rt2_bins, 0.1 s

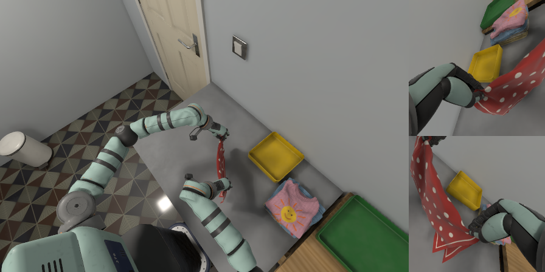R 500 25 190, 5 -1 -100, 97 -24 5, 0, tips 11 37 103, 17 43 105, 2 43 104. L 640 201 190, 4 -4 -100, -72 69 -5, 0, tips 11 -38 102, 17 -46 105, 3 -45 104. Base. Camera 394 -127 983, 22 43 -88, 78 -61 -11

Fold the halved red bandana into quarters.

0 131 125 130 128 128 127 255 128 128 128 128 128 128 128 128 128 132 125 130 128 128 128 255 128 128 128 128 128 128 128 128 128 128 128 128
